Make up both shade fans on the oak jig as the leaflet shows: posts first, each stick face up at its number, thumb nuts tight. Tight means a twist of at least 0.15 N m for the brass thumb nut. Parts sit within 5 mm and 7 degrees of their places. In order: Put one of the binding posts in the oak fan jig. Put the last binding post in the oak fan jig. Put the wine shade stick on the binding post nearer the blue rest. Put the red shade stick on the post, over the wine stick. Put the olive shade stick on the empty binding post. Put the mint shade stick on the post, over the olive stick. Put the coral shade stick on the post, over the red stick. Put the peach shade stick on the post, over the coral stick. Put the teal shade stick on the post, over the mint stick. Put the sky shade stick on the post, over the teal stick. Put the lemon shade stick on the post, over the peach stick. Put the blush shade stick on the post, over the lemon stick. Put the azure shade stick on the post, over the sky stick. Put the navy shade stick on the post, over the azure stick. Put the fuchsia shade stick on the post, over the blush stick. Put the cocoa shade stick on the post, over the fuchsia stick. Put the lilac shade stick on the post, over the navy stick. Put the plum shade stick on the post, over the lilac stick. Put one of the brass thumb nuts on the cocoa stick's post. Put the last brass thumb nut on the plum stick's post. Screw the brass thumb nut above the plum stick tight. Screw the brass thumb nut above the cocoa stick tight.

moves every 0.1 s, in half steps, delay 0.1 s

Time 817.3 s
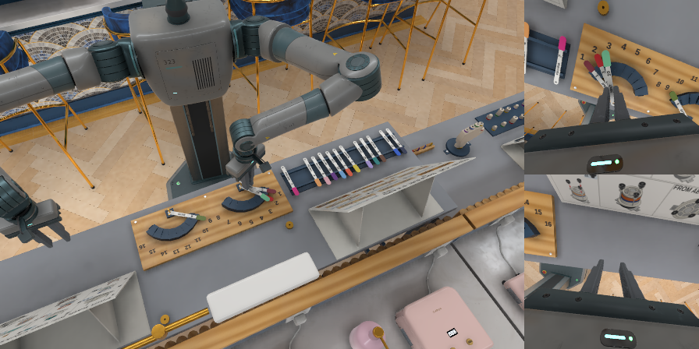C558 R354743343500600500408500460038e296672406 L487753394501600501439501421010e565658423

L368498442499480501500e377504422
L368498442499480501500e375508429
L369498443499482501500e375512438
L369498443497484503500e378514446
L378502446497488503500e379518453
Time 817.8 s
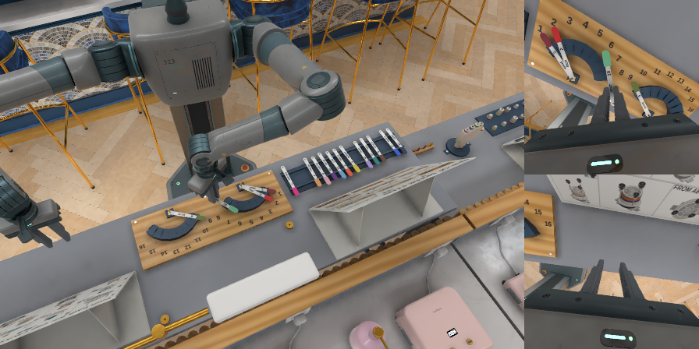C558 R354743343500600500408500460038e296672406 L462752383501600501450501414010e539658407

L388504450499492501500
L406508458
L423510466
L444510477
L461508483
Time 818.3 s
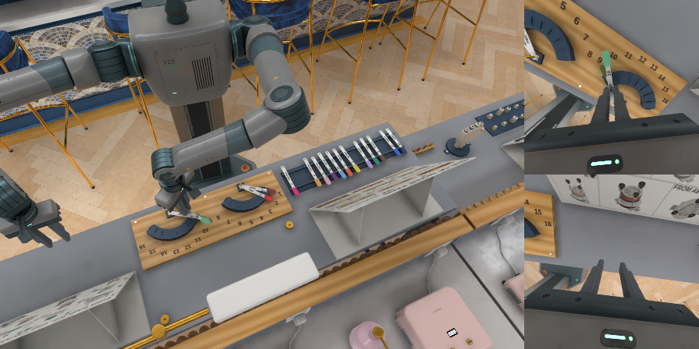C558 R354743343500600500408500460038e296672406 L439754372500600501455501411010e517662399

L477504491
hold
hold
hold
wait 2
L503498503
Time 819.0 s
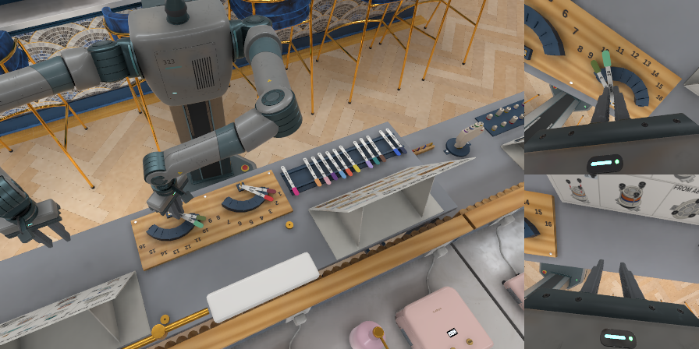C558 R354743343500600500408500460038e296672406 L435755370500600501455500411010e512664398

L504498504
hold
L504498504
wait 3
L496500507
L489500511
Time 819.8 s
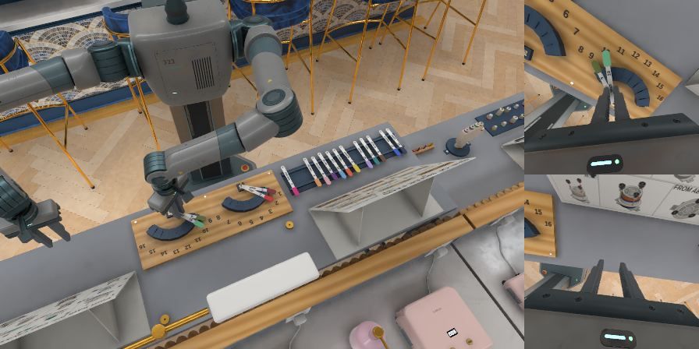C558 R354743343500600500408500460038e296672406 L435755370500600501455501411010e512664398

L486502511
L487502510
L493502507
L497504506
L500506503
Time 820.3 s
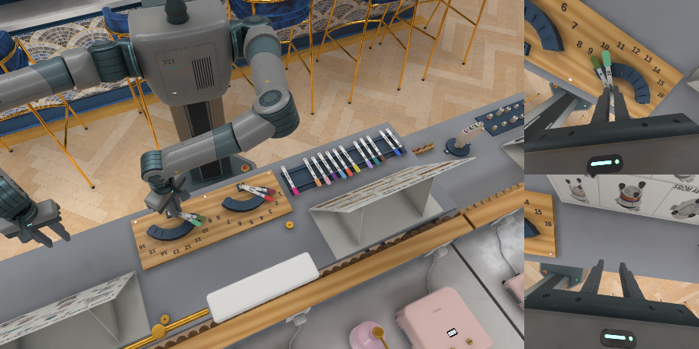C558 R354743343500600500408500460038e296672406 L433756372500600501455501411010e510664397

L500508503
L501506501
hold
hold
hold
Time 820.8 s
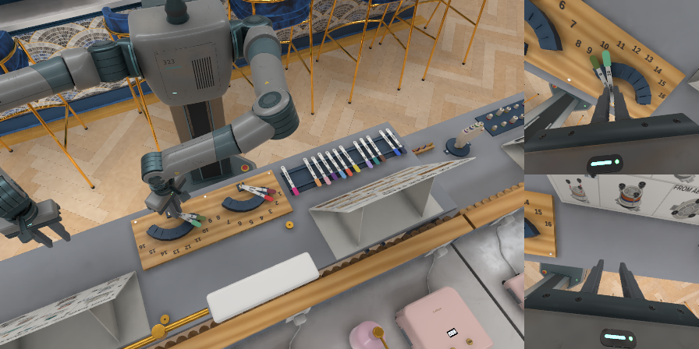C558 R354743343500600500408500460038e296672406 L432757372500600501455501411010e510665397

L503506503
L501514504
L501522504
L500522503
L500520503
L501516501499498501510
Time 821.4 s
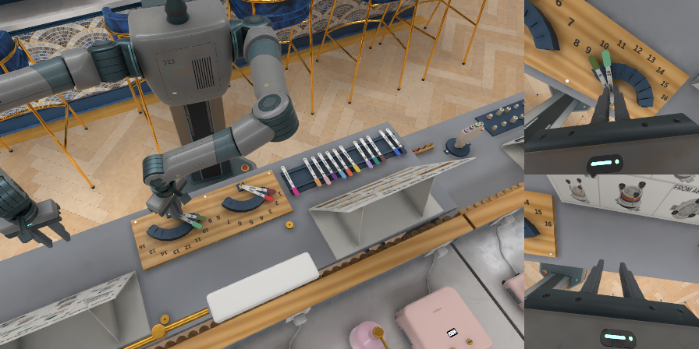C558 R354743343500600500408500460038e296672406 L432761372500600501455501411010e510667397

L503508503497498500507e493504498
Le494498500
L503500503500500500500
L501496501
L503482503
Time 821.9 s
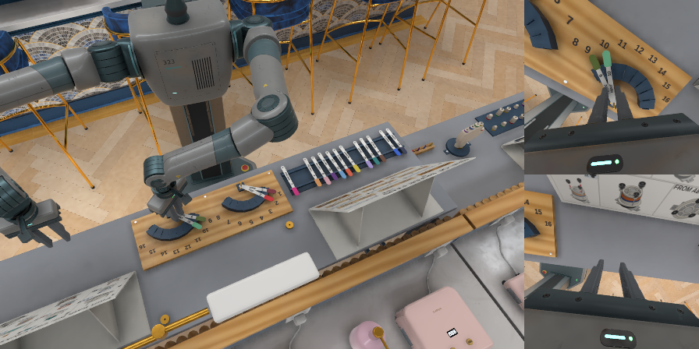C558 R354743343500600500408500460038e296672406 L433762372500600500455500410017e509667397

L507462504
L527446513500502500500
L553440526500504500500
L584454541500508500500
L611474551500512500500e608472531
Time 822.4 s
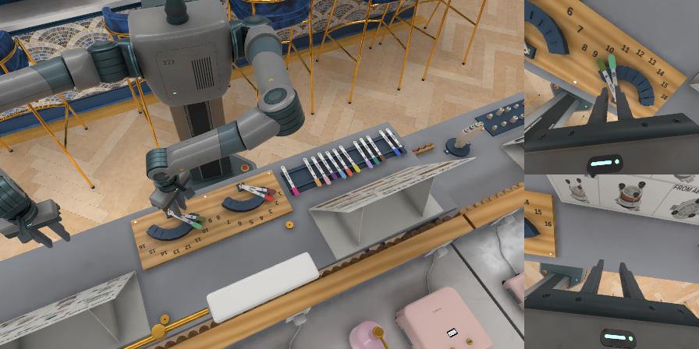C558 R354743343500600500408500460038e296672406 L437754374500600500454500411017e514663398

L628490557500516500500e617480537
L634496560500518500500
L635498561500520500500
L634498563501522499500
L634500563501522499500
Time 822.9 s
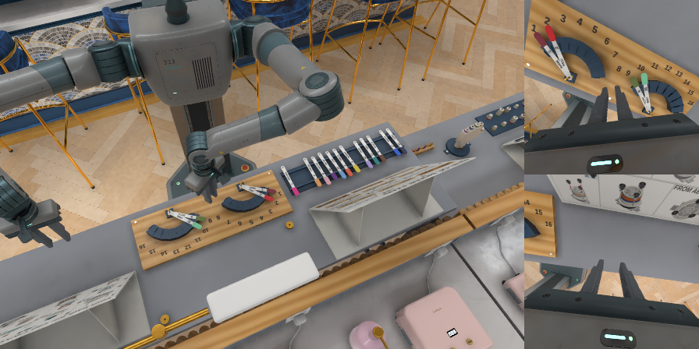C558 R354743343500600500408500460038e296672406 L463752385499600499444499417017e538658407

L635500561501524499500e622500574
L635500561501524499500e619500582
L635498561501526499500e616502591
L634498560501524499500e616508599
L634498560501524499500e613510608
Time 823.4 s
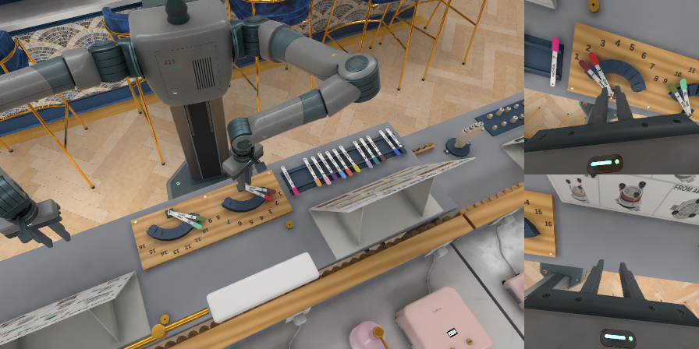C558 R354743343500600500408500460038e296672406 L490753397500600499431499428017e564658423

L632498561501524499500e606514615
L634500563501526499500e600518623
L632498561501526499500e594520631
L635498561501524499500e589526640
L634498560501522499500e579530644
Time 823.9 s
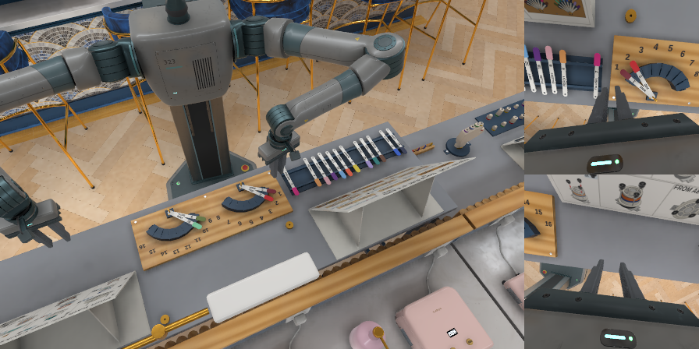C558 R354743343500600500408500460038e296672406 L517752409499600500419499441017e586661447

L634500560501522499500e569530648
L632500561501522499500e559532652
L632500561499520499500
L632504561500518497500
L631508560500516497500
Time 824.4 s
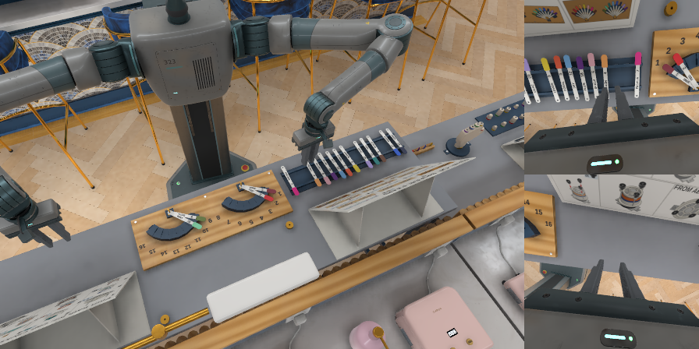C558 R354743343500600500408500460038e296672406 L544752421499600500411499454017e600668479

L622518554
L610528550501506499500
L590536541
L573538532
L552532525
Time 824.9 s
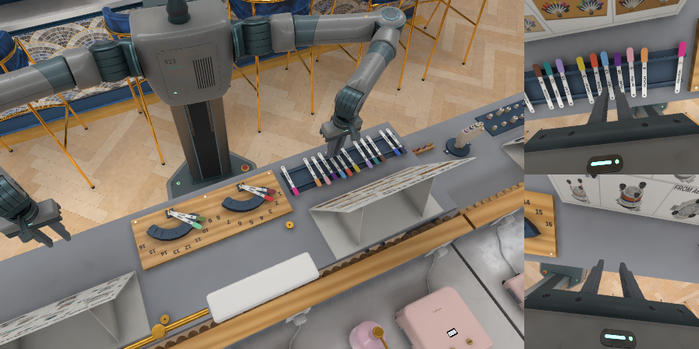C558 R354743343500600500408500460038e296672406 L566757431499600500408499460017e604679505

L535524516
L518514510
L508506506
hold
hold
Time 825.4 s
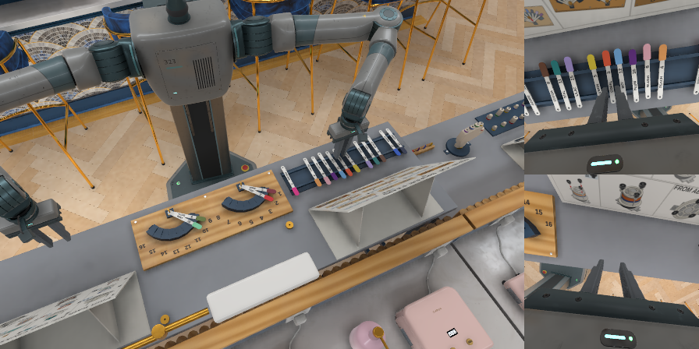C558 R354743343500600500408500460038e297672405 L572762433500600500408500460017e604682511

hold
hold
hold
L499498501
L497498500
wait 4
L499502501
L499506501
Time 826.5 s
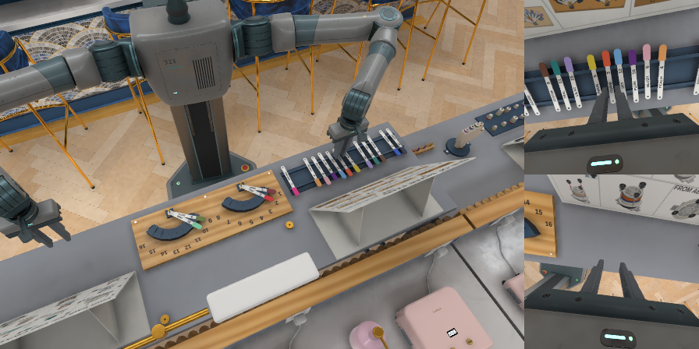C558 R354743343500600500408500460038e297672405 L572762433500600500408500460017e604682511

L500510503
L500512503
L500510503
hold
L499504501
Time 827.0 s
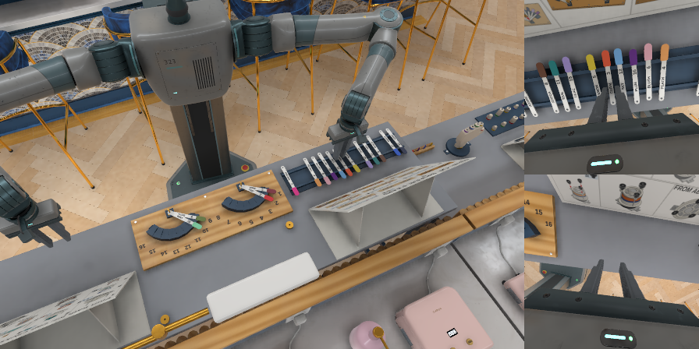C558 R354743343500600500408500460038e297672405 L572763433500600500408500460017e604682511

hold
L499502501
hold
L500500503500500500483
hold
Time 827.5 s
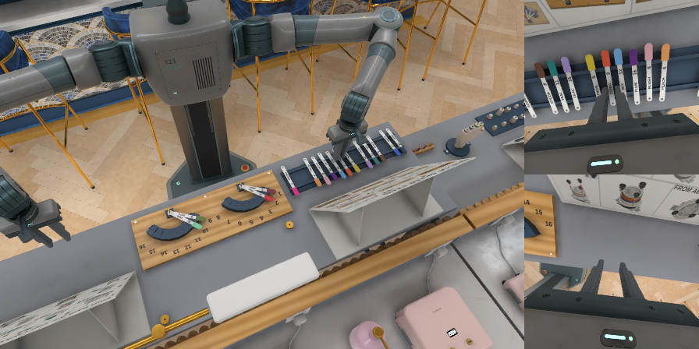C558 R354743343500600500408500460038e297672405 L572764433500600500408500460017e604683511

hold
hold
L501490501
L501474501
L492450497e500482497
L475432491
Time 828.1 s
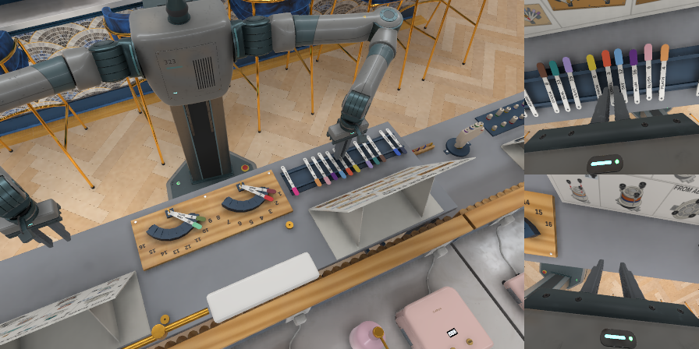C558 R354743343500600500408500460038e297672405 L572763433500600500408500460010e604682511

L448432478500496500500
L416452462500492500500
L392476449500486500500
L378492440500482500500e488444361
L372498440499480501500e477446353
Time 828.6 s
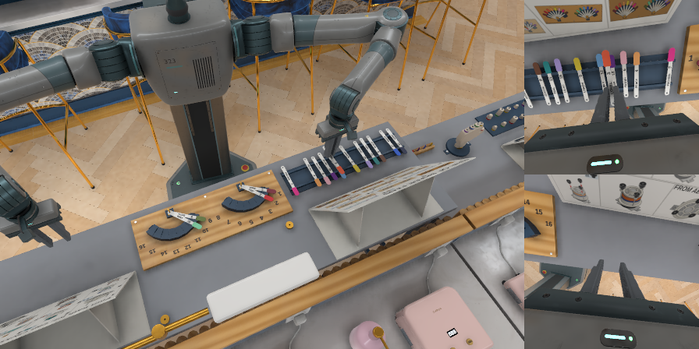C558 R354743343500600500408500460038e297672405 L561753428500600500410500456010e604676500

L372498440499478501500e465448347
L371498442500476503500e457456347
L371498442500474503500e447464345
L371498439500474503500e438470348
L371498439499476501500e428472352
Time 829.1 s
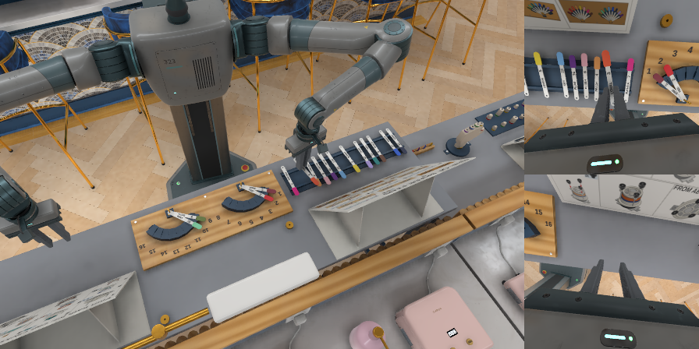C558 R354743343500600500408500460038e296672406 L533752413501600501419501441010e597665469

L372500440499476501500e417474357
L372498440499478501500
L378500443499480501500
L388504448499484501500
L403508455499488501500
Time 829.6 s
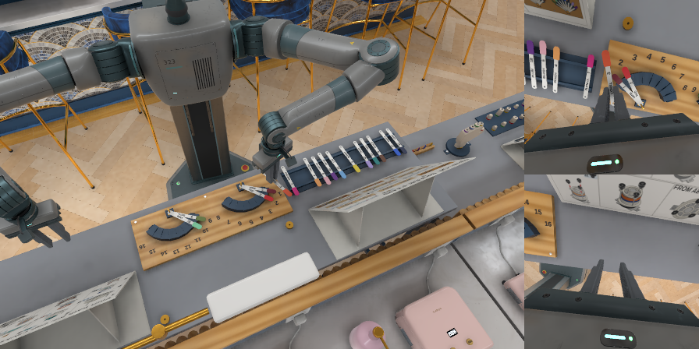C558 R354743343500600500408500460038e296672406 L507753401501600501429501429010e581660440

L420510464
L437510472
L455508482
L472506488
hold
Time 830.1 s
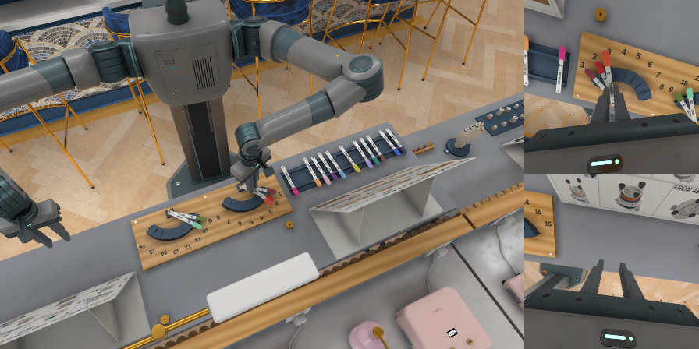C558 R354743343500600500408500460038e296672406 L493754394501600501432501426010e567661425

L496502499499500501500
hold
hold
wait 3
L503498503
L504498504e497494500
